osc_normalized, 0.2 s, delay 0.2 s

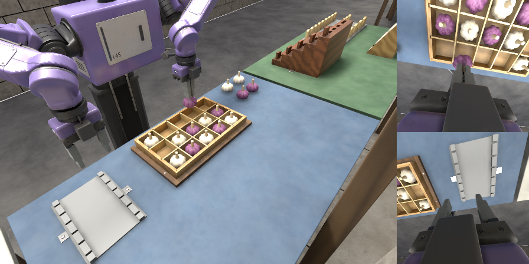R 452 -340 173, 0 0 -100, 1 -100 0, 60. L 368 65 118, 0 1 -100, 2 -100 -1, 8. Base. Camera 933 -426 582, -55 51 -66, 71 70 -5

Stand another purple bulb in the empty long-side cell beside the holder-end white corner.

[0.000, 0.000, 0.000, 0.000, 0.000, 0.000, -0.28, 0.026, -0.255, -0.028, 0.000, 0.000, 0.000, 0.87, 0.000, 0.000, 0.000]
